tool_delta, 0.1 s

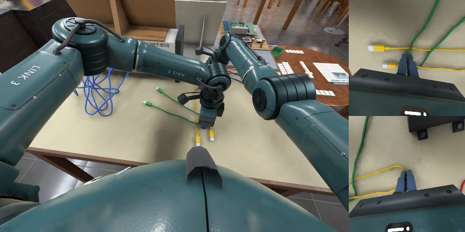R 120 449 523, -36 93 5, 11 -1 99, 4. L 109 453 313, 0 100 0, 24 0 97, 4. Base. Head 8 52. Camera 465, 0 79 62, 100 0 0

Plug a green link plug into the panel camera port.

R501501498500500500496 L499497499499500502496 B500500500
